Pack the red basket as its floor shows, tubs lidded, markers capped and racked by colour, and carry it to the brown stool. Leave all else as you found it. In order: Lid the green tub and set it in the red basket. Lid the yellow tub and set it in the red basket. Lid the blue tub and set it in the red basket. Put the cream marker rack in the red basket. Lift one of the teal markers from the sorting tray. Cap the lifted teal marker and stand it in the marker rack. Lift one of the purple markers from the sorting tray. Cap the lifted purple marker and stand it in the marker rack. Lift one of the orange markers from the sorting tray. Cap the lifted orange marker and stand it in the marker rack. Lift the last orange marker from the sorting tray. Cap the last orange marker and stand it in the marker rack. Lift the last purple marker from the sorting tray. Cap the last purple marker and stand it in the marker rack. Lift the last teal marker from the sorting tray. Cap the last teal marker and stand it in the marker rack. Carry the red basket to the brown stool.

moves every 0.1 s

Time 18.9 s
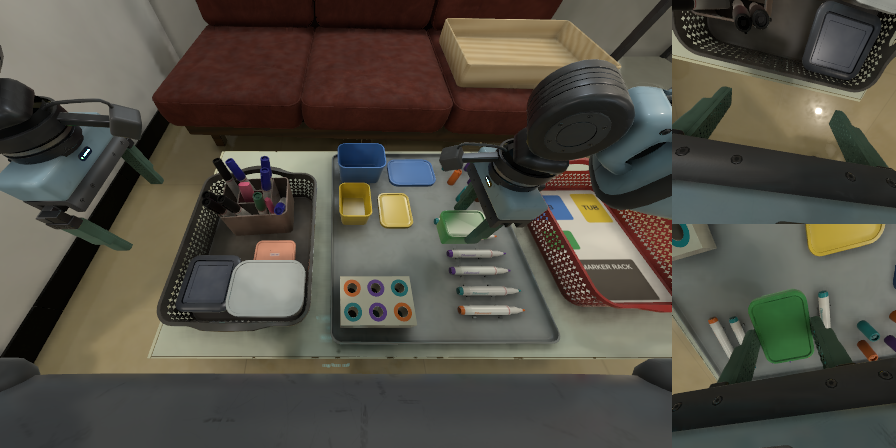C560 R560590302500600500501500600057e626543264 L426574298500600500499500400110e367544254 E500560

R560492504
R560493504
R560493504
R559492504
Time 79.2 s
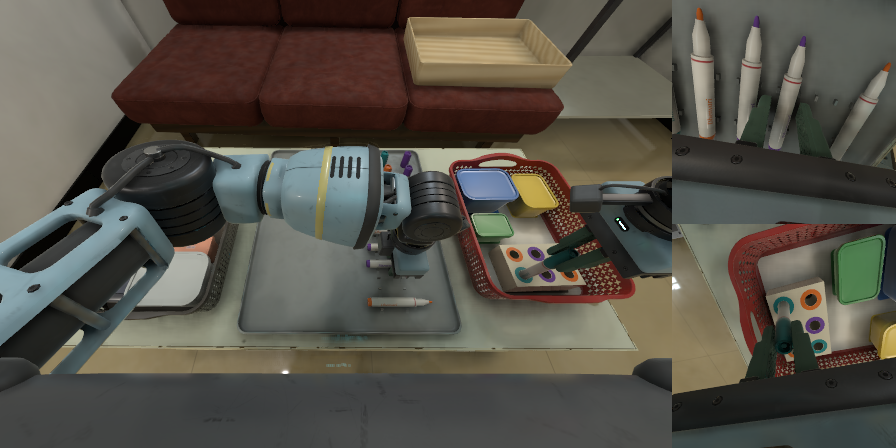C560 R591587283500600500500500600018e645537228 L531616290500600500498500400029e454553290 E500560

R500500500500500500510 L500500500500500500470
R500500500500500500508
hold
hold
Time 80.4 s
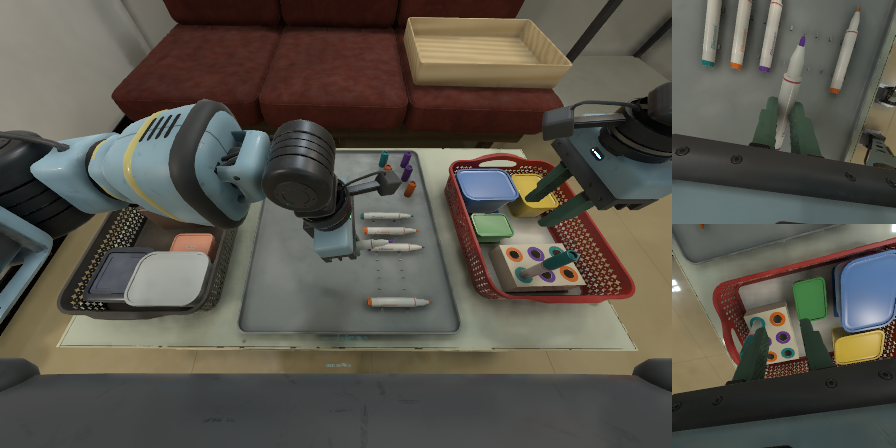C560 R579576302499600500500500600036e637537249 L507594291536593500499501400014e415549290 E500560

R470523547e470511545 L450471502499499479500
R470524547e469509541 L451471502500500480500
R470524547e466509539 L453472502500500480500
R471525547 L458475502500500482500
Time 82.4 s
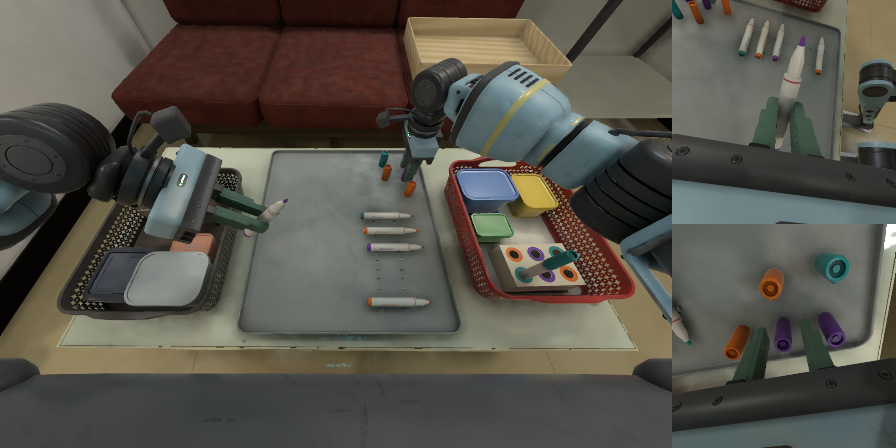C560 R547611353500600500500500600036e589551288 L475575293575567500500501400014e367549254 E500560

R500506500500500500464
hold
R500500500
hold
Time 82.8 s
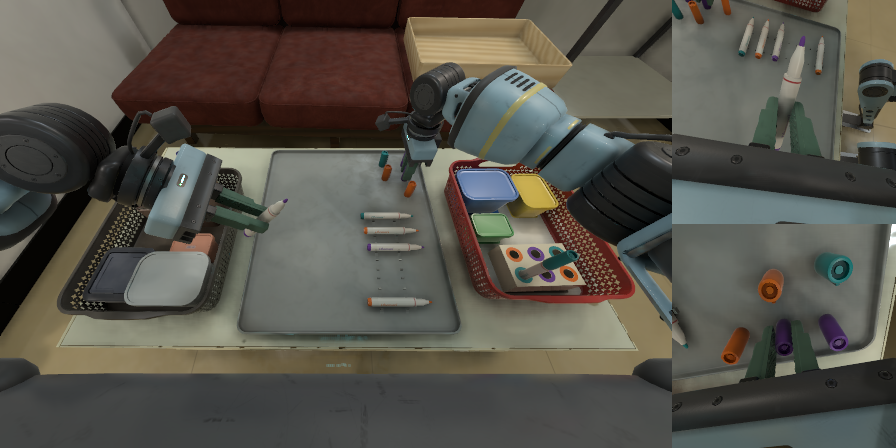C560 R547612353500600500500500600018e588552288 L475575293575567500500501400014e367549254 E500560

R500497499
R496485496500499502500
R491472491501497505500
R481463481502494510500
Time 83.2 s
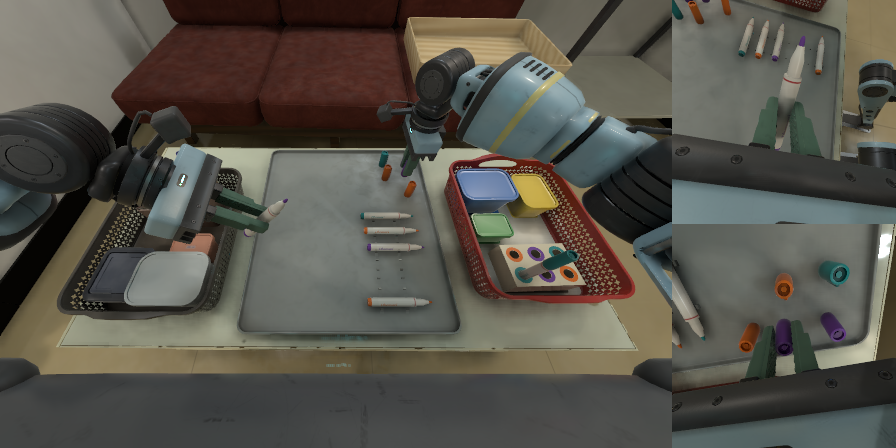C560 R544604350494600501497498600017e591550287 L475575293575567500500501400014e367549254 E500560

R471461470503491515500
R466462464503490517500e526497489
R464463462503490518500e521499490
R462463462503490518500e517499491
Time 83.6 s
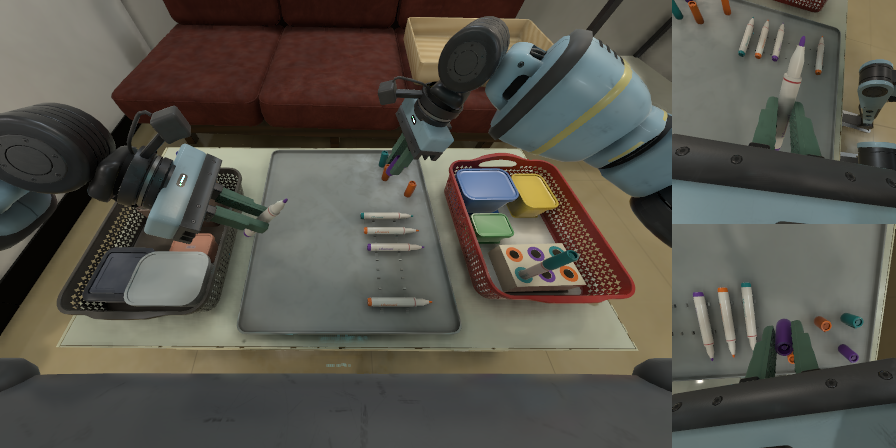C560 R529587334470595505483490598017e602549283 L475575293575566500500501400014e367549254 E500560

R463463461503491517500
R463463461502491516500
R463463461502491515500
R464463461502492514500
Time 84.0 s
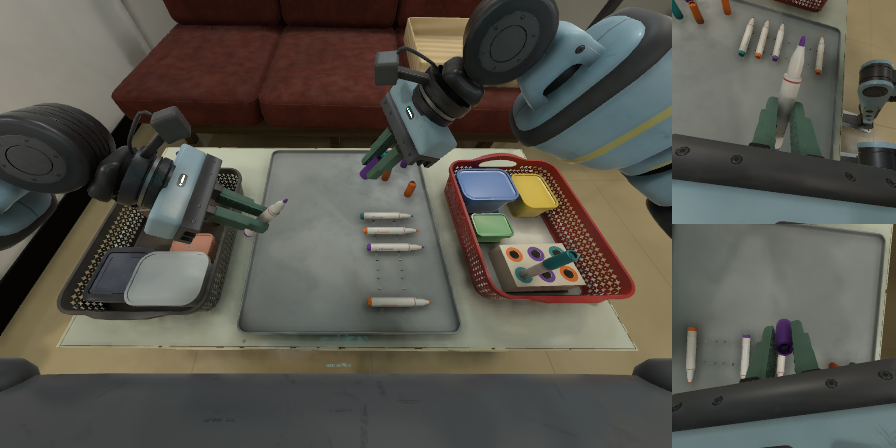C560 R513570317448585504474480594017e605549281 L475575293575567500500501400014e367549254 E500560

R465463461502493512500
R466464462502494510500
R467466463502495509500e488491508
R469472468501496507500
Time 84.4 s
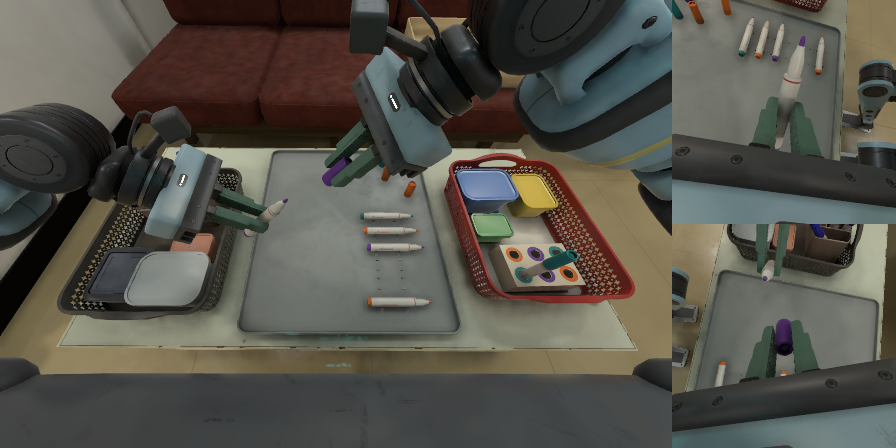C560 R498555301436577502470473591017e602547283 L475575293575567500500501400014e367549254 E500560

R472480474500497505500
R476493483
R481504491
R489506496
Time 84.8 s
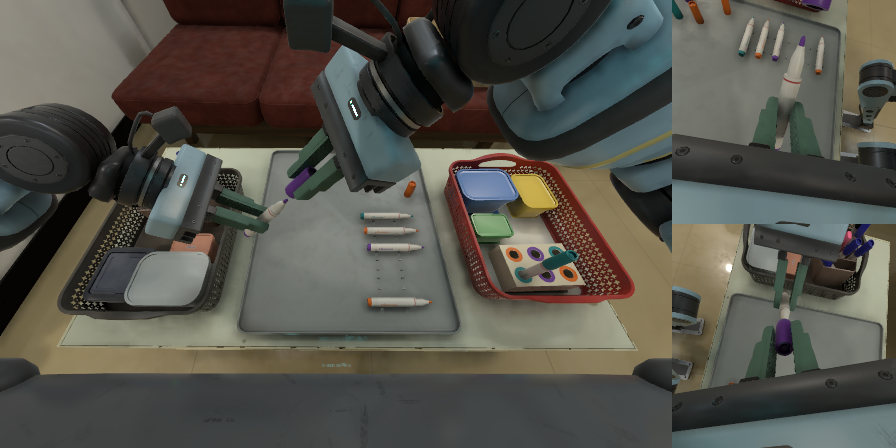C560 R488553294434575500469472591017e594545287 L475575293575567500500501400014e368549254 E500560

hold
hold
R501500500501500500500
hold
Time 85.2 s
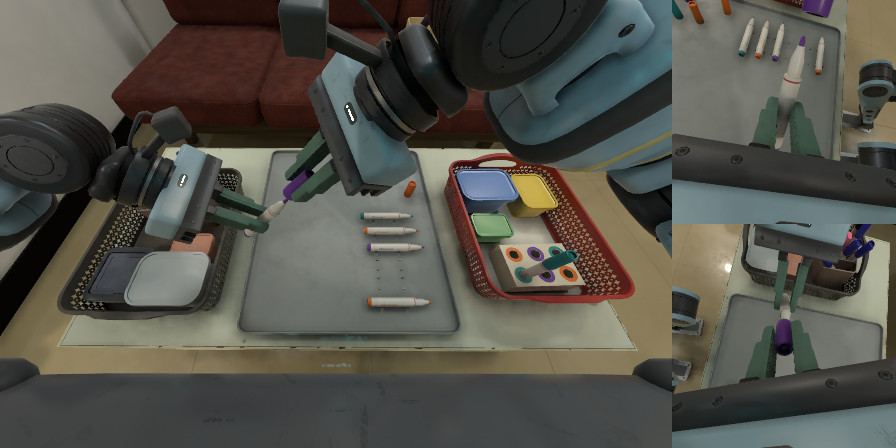C560 R488553294434575501469472591017e594546287 L475575293575567500500501400014e368549254 E500560

hold
R498506502
R496511503
R493513502
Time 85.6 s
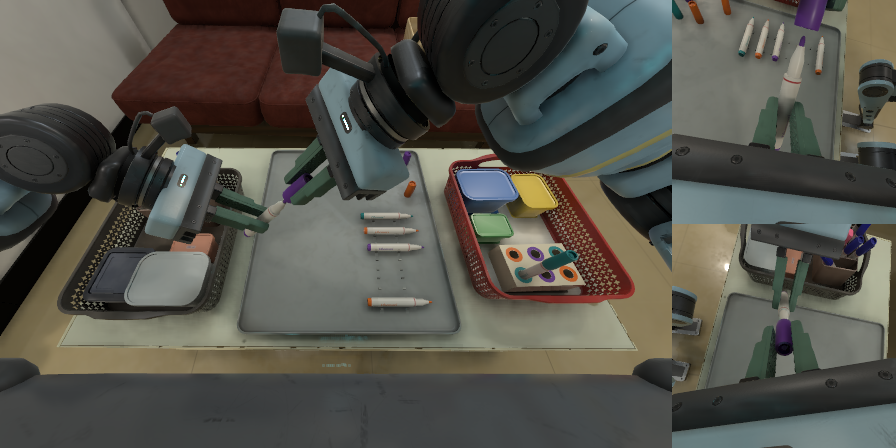C560 R487556295434575501469472591017e593547287 L475575293575567500500501400014e367549254 E500560

R490513500
R489513500
R489512500 L501500500
R490510500 L502498500
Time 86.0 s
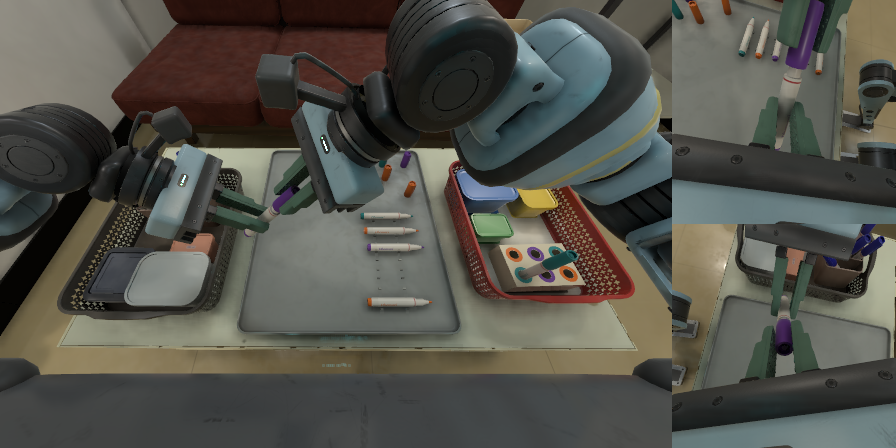C560 R482562295434575501469472591017e590550288 L475575293575567500500501400014e368549254 E500560

R491509500 L504496500
R494508500 L505496500
R493508499 L508493499
hold
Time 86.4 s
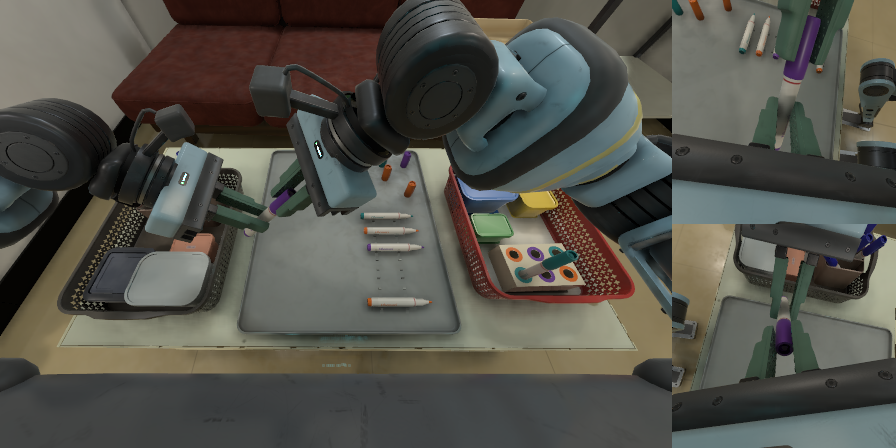C560 R481563295434575501469471591018e588551288 L475575293573568500501500400015e368549255 E500560

L507493499
R496504499 L504497499
R499501499 L501500499
R500501500 L500501499e499499498
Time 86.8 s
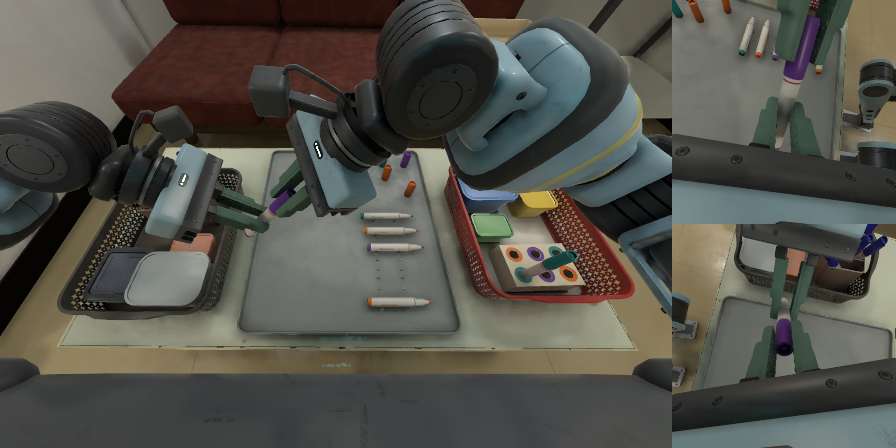C560 R481563295434575501469472591018e588551288 L475575293574567500500500400014e368549255 E500560

R500500500500500501500 Le499497499
hold
hold
L500500500500500500515
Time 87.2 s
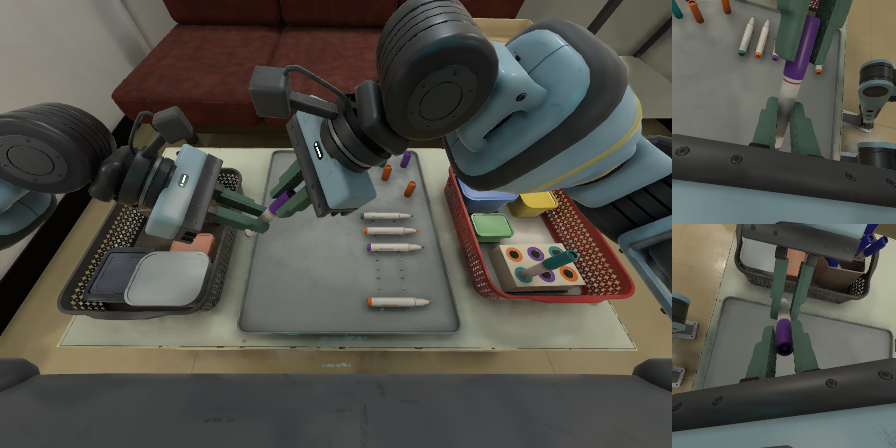C560 R481563295434575501469472591018e588551288 L475575293574567500500500400014e368548254 E500560

hold
hold
hold
R503500500
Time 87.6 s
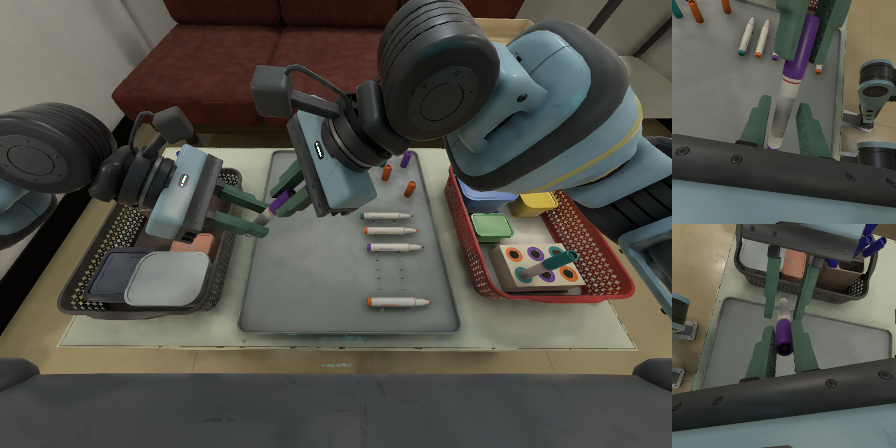C560 R481563295433575501469471591018e589552288 L475575293574567500500500400029e368548255 E500560

R515498500499500499500e515495496
R530496501499502496500
R542498501498507488500
R550502500496511480500 L502501499
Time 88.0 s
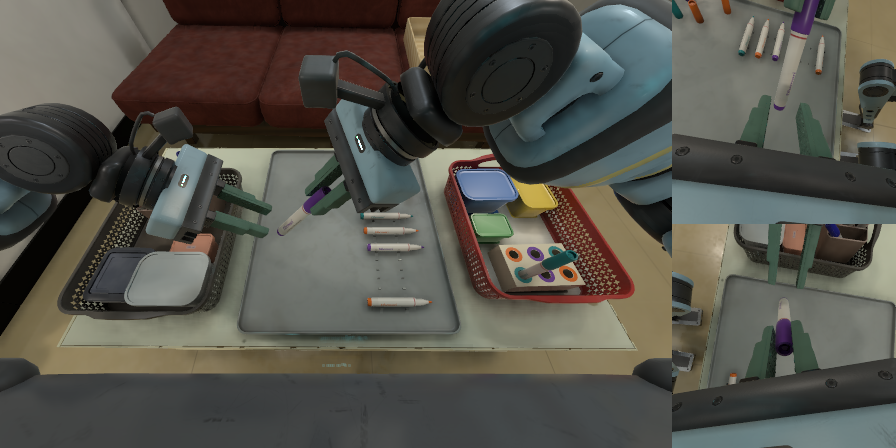C560 R496562295443582503472478593018e597548285 L475575293574567501500501400029e367549254 E500560

R557504500495513476500 L511506495500500505500
R562504500495514476500 L524513491499500510500
R565503499495513478500e527478487 L536520486499501514500
R566502499495511481500e531482482 L543524483500501518500
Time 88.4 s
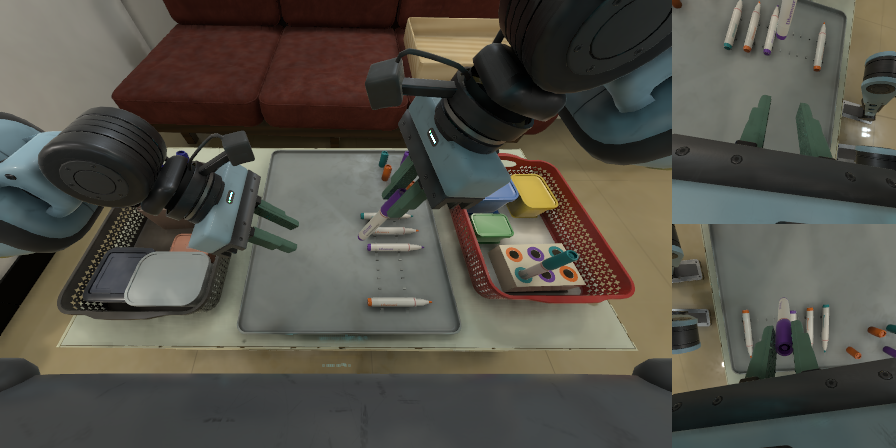C560 R523563294473596504486492599018e607537281 L487582288562578499499500400029e376550265 E500560

R565501499496509484500e533489478 L546524482500500520500
R564501499497507486500e533493475 L546524482500500520500
R564501498498506489500e533495470 L546525482500500519500
R563501498498505491500e534498466 L546524481500500519500
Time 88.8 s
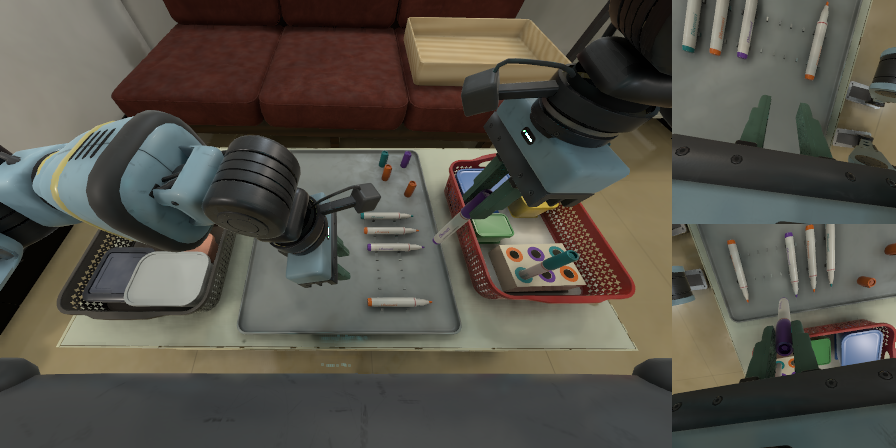C560 R548564294490600502495497600018e622534269 L505591281539592500499500400029e406550287 E500560

R562501498498504493500e532499463 L545522481500500518500
R561501499498502495500e530499460 L543521483500500516500
R560501499499502496500e530500456 L537520485500500514500
R560502499e526498454 L531518487500500512500
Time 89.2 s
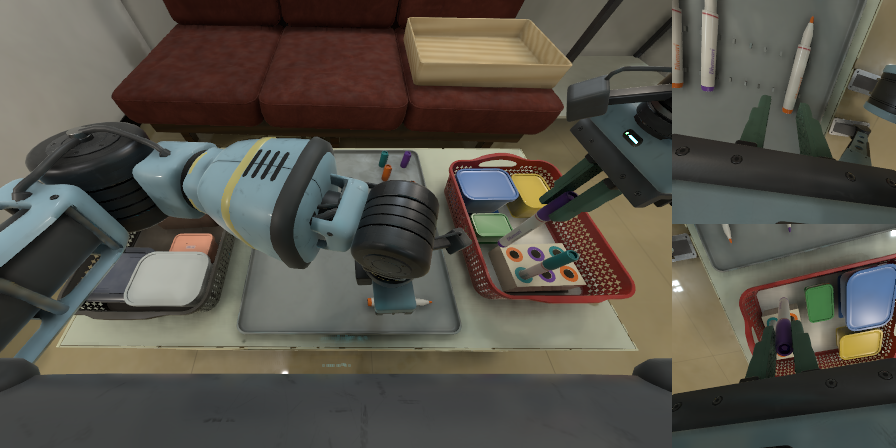C560 R578565293499600500500500600018e636533251 L524602273513599500500500400029e439549293 E500560

R558502498 L521516490500500511500
R555504495500500499500 L513513493500501511500
R542511488 L506508497500500507500
R527517482
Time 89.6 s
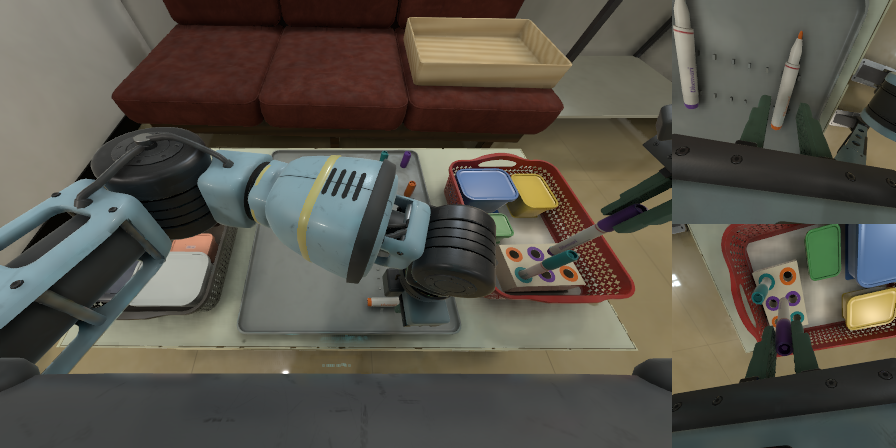C560 R599568289500600500500500600018e644533232 L529606271500600500500500400029e455549291 E500560

R513517481
R504515483
R500509490
hold
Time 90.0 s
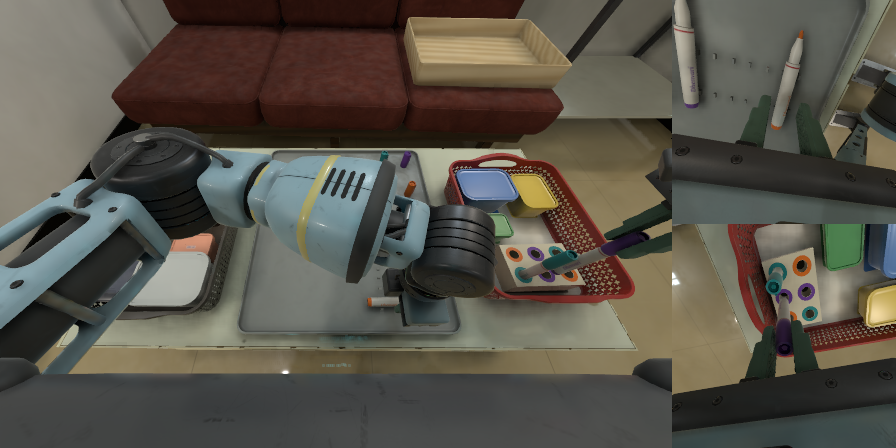C560 R602574283500600500500500600018e646533222 L529606271500600500500500400029e455550291 E500560

R500500500
hold
R500501500 L501502500
R500505500 L503510500500501500500
R500510500 L504518499500502500500
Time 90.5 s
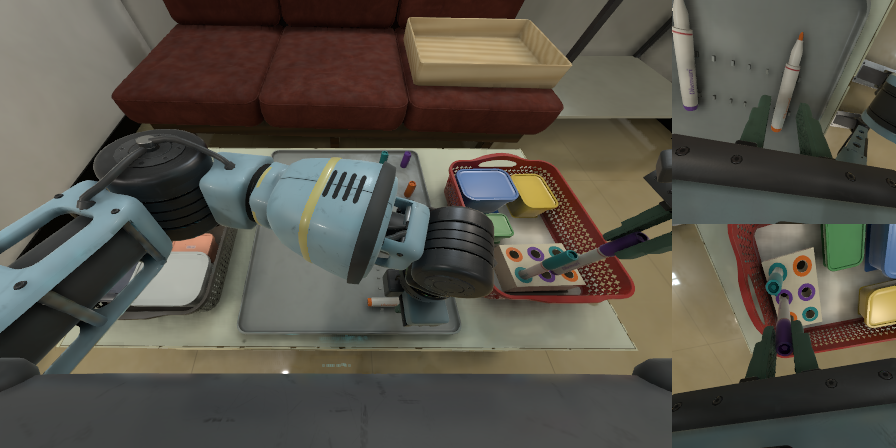C560 R602575283500600500500500600018e646533222 L530608271500600500499500400029e455551291 E500560

R500511500 L503519499
R500511500500500501500 L502516500e502506498
R500516500 L501510500e502502499
R500520500 L500505500
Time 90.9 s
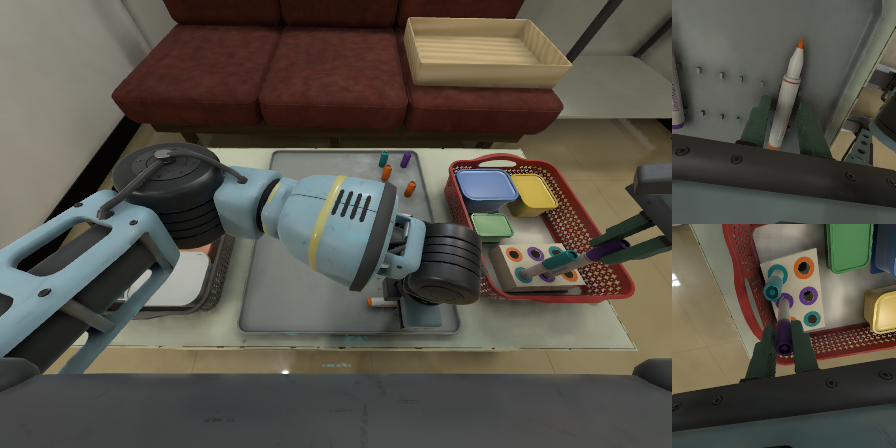C560 R602580283500600500500500600018e646534221 L531615270500600500498500400029e456553290 E500560

R500519500
R500515500
R500508500
hold
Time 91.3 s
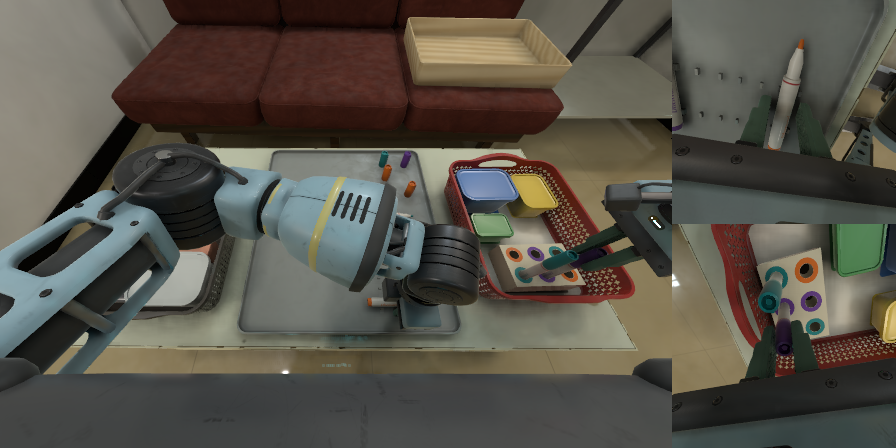C560 R602587283500600500500500600018e646534220 L531615270500600500498500400029e456554290 E500560

R500500500
hold
R500500500500500500510 L500500500500500500470
R500500500500500500508
hold
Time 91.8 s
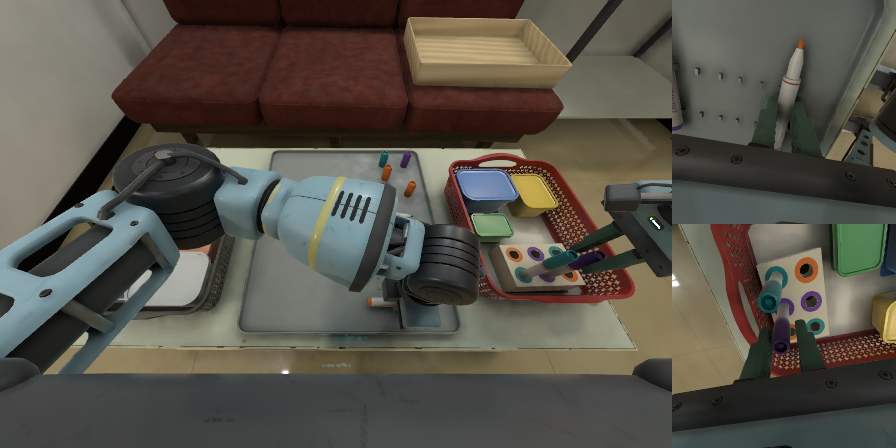C560 R602587283500600500500500600026e646534220 L531615270500600500498500400015e456554290 E500560

hold
R500497500 L499498501
R500485500 L494486502500500497500
R498472502 L487473505500500494500
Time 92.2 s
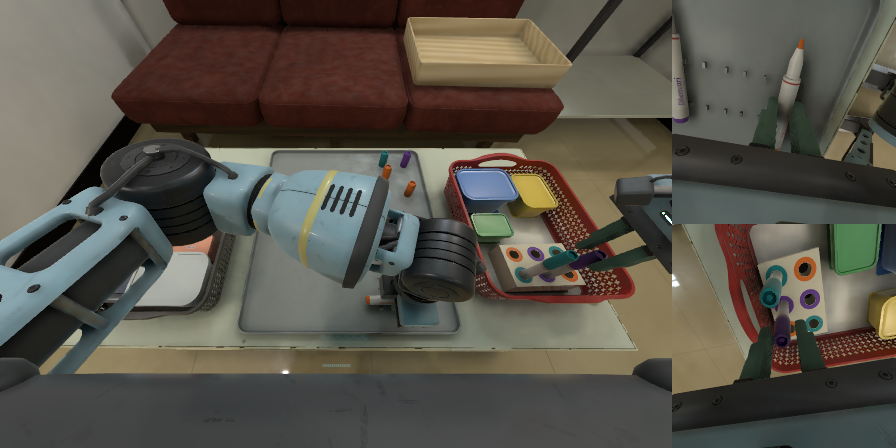C560 R602583283499600500500500600026e646534220 L529611271503600500498500400014e454553290 E500560

R489466511 L474467510500500489500
R480468522500500499510 L461467516500500484500
R470488531e488505549 L454469518499500480500
R464510536 L452471518499500479500
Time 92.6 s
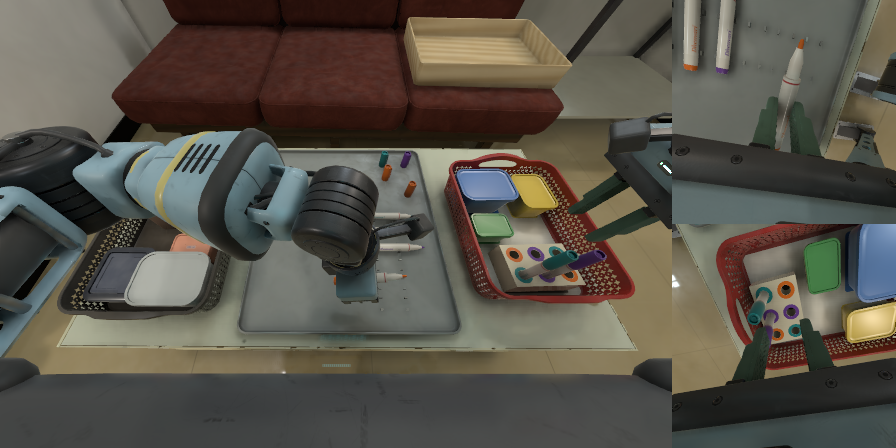C560 R591574294500600500500500600036e643535235 L512597278529596500498500400014e425550292 E500560

R463521538 L452472519500499480500e411500473
R463524538 L451472520500499480500e415498462
R462523538 L452472519500499480500e423498454
R462524538 L453473519500499480500e432498448
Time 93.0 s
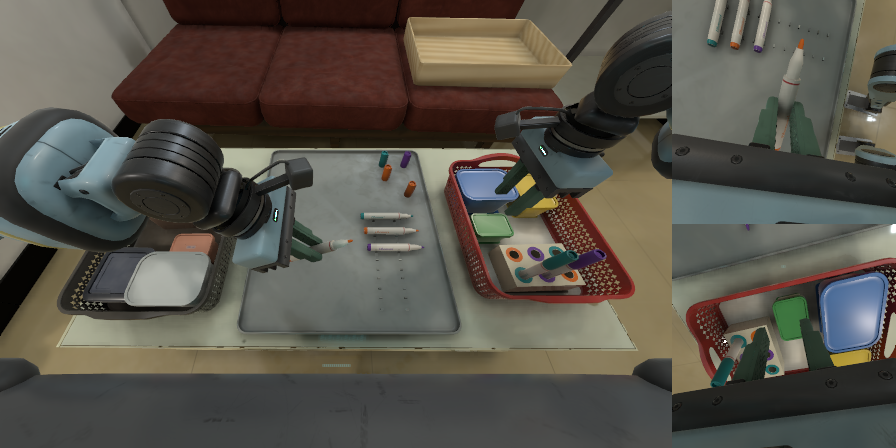C560 R575584311500600500500500600036e632541257 L491584286557582500499501400014e388549276 E500560

R463524538 L458475517500500482500e447497450
R463524538 L464479514500500485500
R464523537 L472484512500499488500
R466522535 L479488509500499492500
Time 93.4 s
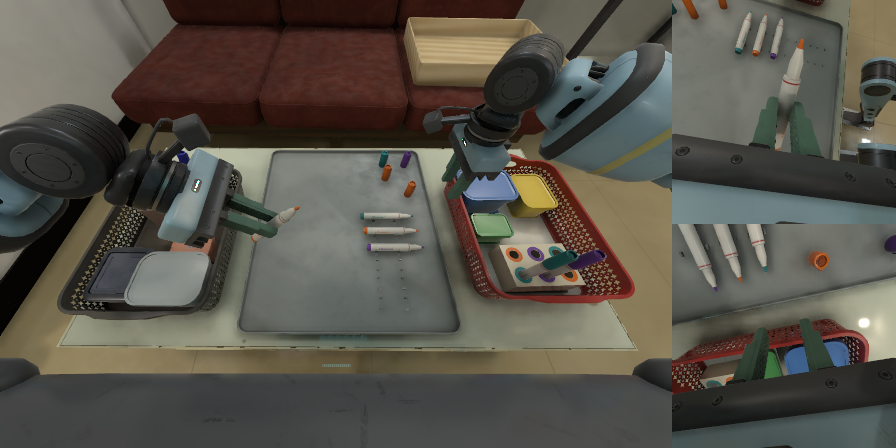C560 R559594327500600499500501600036e616546274 L477576292573568501500500400014e369548257 E500560

R470519531 L489494504500500496500
R474517527 L497498501
R481513521e476502514
R486509515
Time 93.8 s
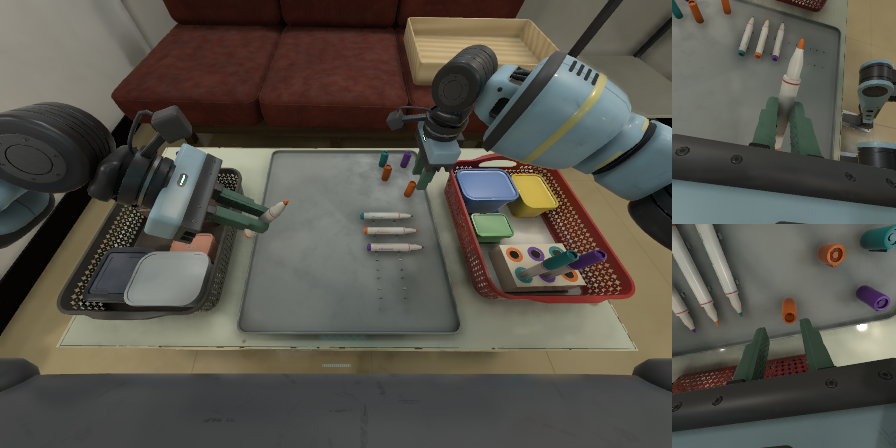C560 R548601338500600499500501600036e602549282 L475575293574567500500500400014e367548254 E500560

R493504508
hold
hold
hold
R500512501
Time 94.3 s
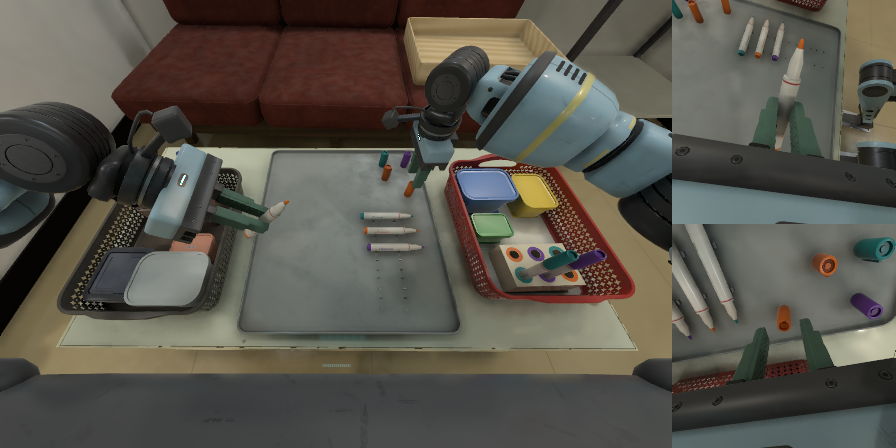C560 R547601339500600500500500600036e600549284 L475575293574567500500500400014e367548255 E500560

R501523501
R501525500
R500519500
R500512500
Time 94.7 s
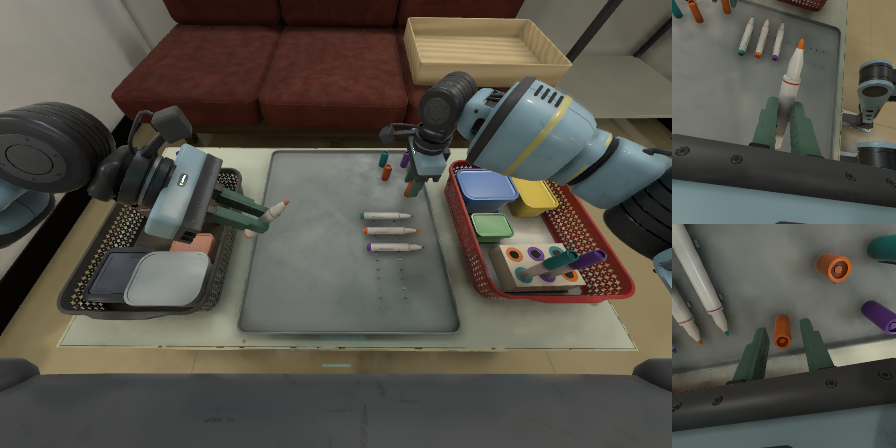C560 R547611340500600500500500600036e599554283 L475575293574567500500500400014e367548255 E500560

R500505500500500500464
hold
R500500500
hold
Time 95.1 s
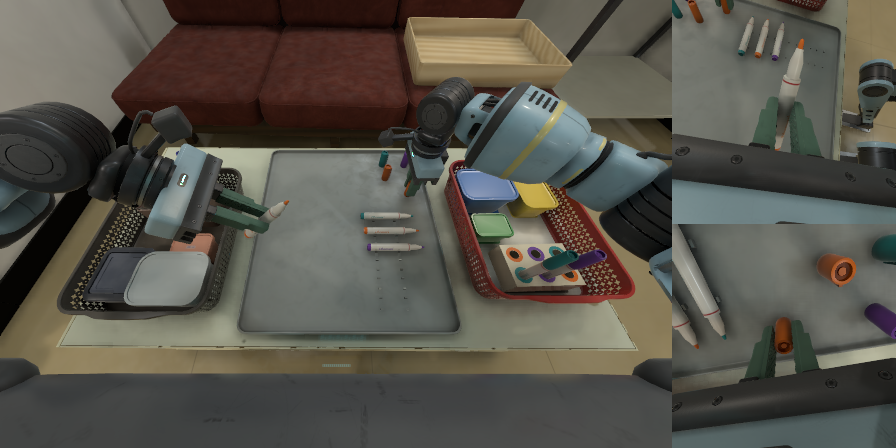C560 R547612340500600500500500600018e599555283 L475575293574567500500500400014e367548255 E500560

R499498499
R496487497501499502500
R492474494501498504500
R482464486502495510500e513488496 L500500500
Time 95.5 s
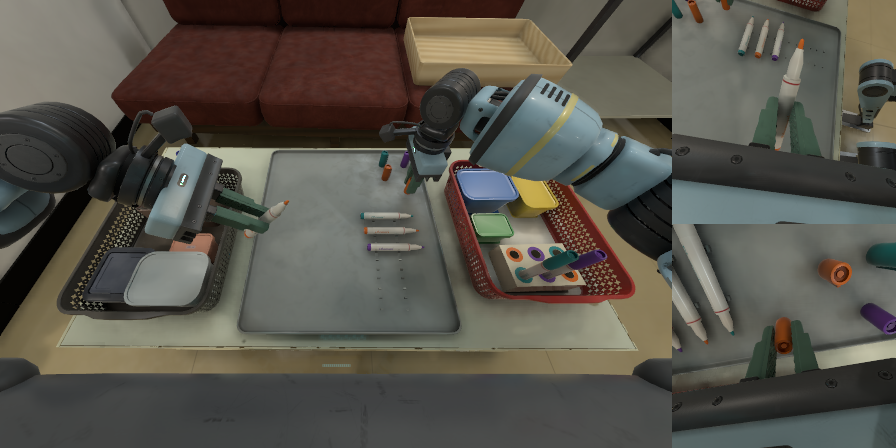C560 R545606338497600501498499600017e600553282 L475575293574567500500500400014e367548255 E500560

R472461478503491515500
R466460473503490518500
R463463470503490518500
R462463469503490518500
